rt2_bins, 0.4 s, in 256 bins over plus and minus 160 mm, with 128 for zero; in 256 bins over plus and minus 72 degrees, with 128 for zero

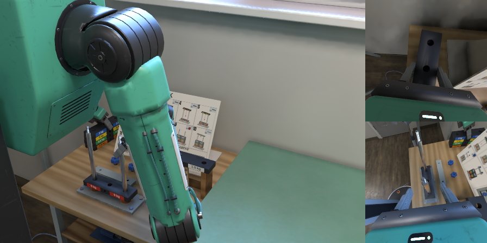R 396 30 237, 1 65 -76, 100 -1 1, 74. L 706 381 77, 49 -6 -87, -13 -99 0, 56. Base. Camera -443 -647 920, 77 42 -48, 48 -88 -1

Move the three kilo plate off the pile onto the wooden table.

0 128 128 128 128 128 128 84 128 129 130 128 129 127 149 128 128 128
